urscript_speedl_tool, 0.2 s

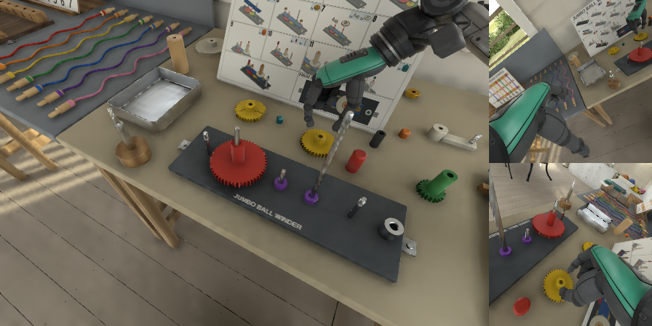R 152 300 329, -5 98 -19, -97 0 24, 19, tips 15 23 125, 15 71 126, 6 43 74, -10 40 66, -21 39 59. L -448 50 204, 9 100 -4, -44 1 -90, 96, tips 15 12 123, 21 -106 124, 4 -106 125, -13 -107 122, -28 -104 102. Base. Head 0 34. Camera 354, 0 79 61, 100 0 0

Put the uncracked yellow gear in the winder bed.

speedl(in_tool([0.006, 0.000, 0.040, 0.00, 0.00, 0.00]), a=5) # right
rq_move(205) # right
set_thumb([0.000, 0.000, 0.000]) # right
set_index([0.000, 0.000, 0.000]) # right
set_middle([0.000, 0.000, 0.000]) # right
set_ring([0.000, 0.000, 0.000]) # right
set_little([0.000, 0.000, 0.000]) # right
speedl(in_tool([0.000, 0.000, 0.000, 0.00, 0.00, 0.00]), a=5) # left
rq_move(0) # left
set_thumb([0.000, 0.000, 0.000]) # left
set_index([0.000, 0.000, 0.000]) # left
set_middle([0.000, 0.000, 0.000]) # left
set_ring([0.000, 0.000, 0.000]) # left
set_little([0.000, 0.000, 0.000]) # left
set_base([0.000, 0.000, 0.00])
set_head([0.00, 0.00])
